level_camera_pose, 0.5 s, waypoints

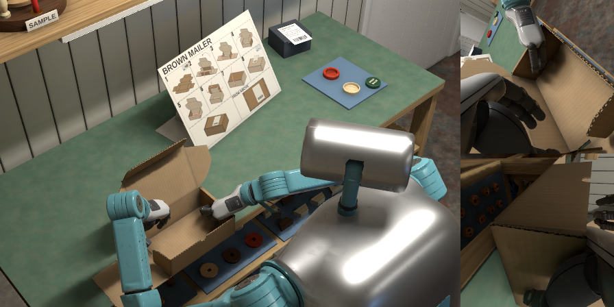R -59 1388 1219, -43 68 60, -81 0 -58, 4, tips 12 38 123, 22 56 124, 4 57 124. L -213 1307 1080, -26 95 16, -68 -7 -73, 40, tips 15 -20 124, 21 -74 125, 4 -74 125. Base. Camera 2197, 0 69 72, 100 1 0
R485847555457568560419500442004t500500500i500500500m500500500 L447827520474595516432493427040t500500500i500500500m500500500 B500500500

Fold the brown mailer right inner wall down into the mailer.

R485847555457567560419500442000t507525489i498486494m500493497 L447827520474595515432493427039 B499480500
